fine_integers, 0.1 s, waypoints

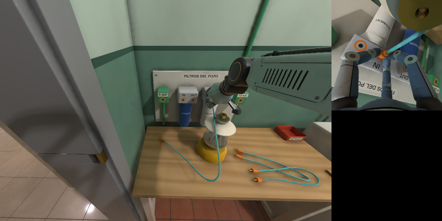R 585 16 255, 67 4 -74, -6 100 0, 10, tips 0 -23 145, 6 6 145, -8 4 146. Base. Camera 110 213 523, 82 3 -57, 4 -100 0
58474,1561,25489,-783,23981,273,1048,0,-2292,14540,614,551,14517,-753,403,14567,0,0,0

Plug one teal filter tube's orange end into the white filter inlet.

59044,1635,25479,-716,23978,234,0,0,-1716,14284,295,-75,14282,-652,158,14432,-21,9,0
